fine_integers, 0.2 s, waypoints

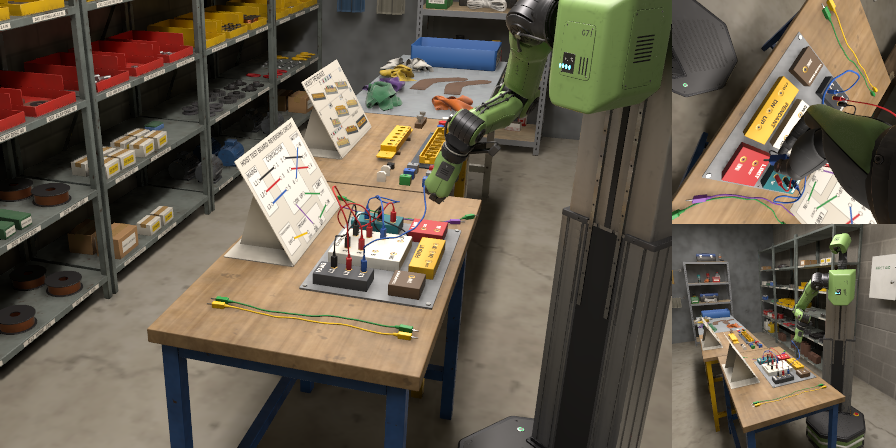R 158 -340 973, -41 -64 -65, 72 21 -66, 2, tips 14 34 125, 16 57 126, 7 45 63, -10 43 56. Base. Camera 1401 1018 1676, -52 -76 -40, -83 56 1
15840,-34003,97333,-14610,-24275,13036,185,1384,3436,12456,1584,5721,12574,678,4521,6301,-1037,4270,5615,0,0,0

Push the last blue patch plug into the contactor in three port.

17874,-33998,95614,-14511,-26175,12101,12,1684,5236,11856,1884,4021,11874,674,4524,6296,-1036,4274,5610,-31,0,-2
